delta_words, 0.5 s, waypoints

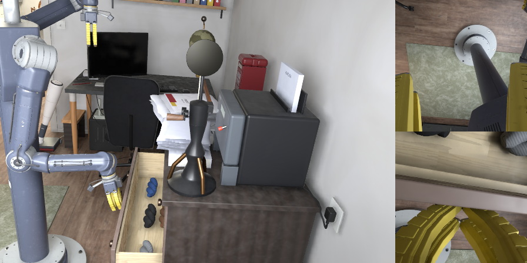R -282 989 1342, 26 96 -9, 12 -12 -98, 0. L -495 315 1735, 0 100 0, 29 0 -96, 110. Camera 1133, 4 39 92, 100 -9 0

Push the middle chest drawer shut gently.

R right 77 down 1 away 5 tipaway 1 ccw 1 tipright 6 L right 1
